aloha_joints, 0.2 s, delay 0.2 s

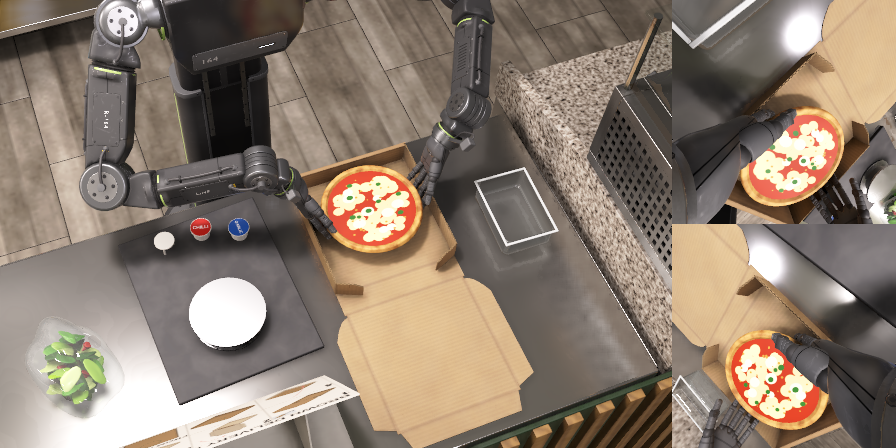R joints 45 26 -72 114 49 -58 166, 415 110 105, 9 98 -19, 19 -20 -96, 38, tips 57 74 73, 28 121 81, 5 129 85, -19 121 83, -41 101 73. L joints 0 72 -18 112 104 -55 100, 414 246 101, 10 -98 -19, -18 -21 96, 37, tips 58 -74 73, 28 -119 82, 4 -128 87, -19 -121 83, -40 -101 73. Torso joints 832. Base. Camera 1393 -306 1736, -49 20 -85, 35 94 2
[-0.003, 1.252, -0.320, 1.947, 1.809, -0.959, 1.753, 0.46, 0.058, -0.074, 0.073, 0.028, -0.119, 0.082, 0.004, -0.128, 0.087, -0.019, -0.121, 0.083, -0.040, -0.101, 0.073, 0.778, 0.453, -1.250, 1.982, 0.850, -1.006, 2.892, 0.48, 0.057, 0.074, 0.073, 0.028, 0.121, 0.081, 0.005, 0.129, 0.085, -0.019, 0.121, 0.083, -0.041, 0.101, 0.073, 0.832, 0.000, 0.000, 0.000]

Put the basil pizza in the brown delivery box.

[0.117, 1.232, -0.436, 2.034, 1.512, -1.017, 1.993, 0.46, 0.057, -0.074, 0.073, 0.029, -0.119, 0.083, 0.005, -0.129, 0.086, -0.019, -0.121, 0.081, -0.040, -0.101, 0.072, 0.809, 0.344, -1.267, 1.926, 0.793, -1.223, 2.926, 0.46, 0.057, 0.074, 0.073, 0.028, 0.119, 0.083, 0.004, 0.128, 0.087, -0.019, 0.121, 0.082, -0.041, 0.102, 0.072, 0.833, 0.000, 0.000, 0.000]
